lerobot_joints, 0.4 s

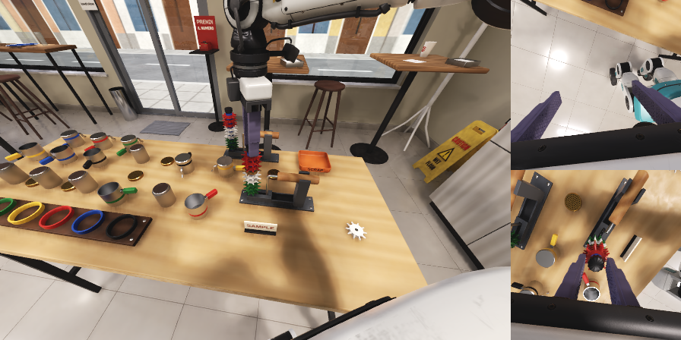R joints 133 21 -126 83 -48 81 140, 493 -133 1061, 0 0 -100, -100 7 0, 37. L joints 21 141 12 102 -32 108 -163, 255 360 1240, 0 0 -100, 0 -100 0, 128. Torso joints 333. Base. Head -19 42. Camera 149 -26 1308, 70 -24 -67, -32 -95 0
{"right_j1.pos": 133.0, "right_j2.pos": 21.0, "right_j3.pos": -125.7, "right_j4.pos": 83.0, "right_j5.pos": -48.1, "right_j6.pos": 81.3, "right_j7.pos": 139.5, "right_grip.pos": 29, "left_j1.pos": 20.5, "left_j2.pos": 141.0, "left_j3.pos": 11.6, "left_j4.pos": 102.0, "left_j5.pos": -32.1, "left_j6.pos": 107.5, "left_j7.pos": -162.6, "left_grip.pos": 100, "t1.pos": 333.3, "forward.pos": 0.0, "left.pos": 0.0, "turn_left.pos": 0.0, "pan.pos": -18.8, "tilt.pos": 42.4}

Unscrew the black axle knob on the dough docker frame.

{"right_j1.pos": 133.0, "right_j2.pos": 20.9, "right_j3.pos": -125.8, "right_j4.pos": 82.7, "right_j5.pos": -48.1, "right_j6.pos": 81.5, "right_j7.pos": 140.1, "right_grip.pos": 0, "left_j1.pos": 20.5, "left_j2.pos": 140.9, "left_j3.pos": 11.6, "left_j4.pos": 102.0, "left_j5.pos": -32.1, "left_j6.pos": 107.5, "left_j7.pos": -162.6, "left_grip.pos": 100, "t1.pos": 333.3, "forward.pos": 0.0, "left.pos": 0.0, "turn_left.pos": 0.0, "pan.pos": -18.7, "tilt.pos": 42.4}
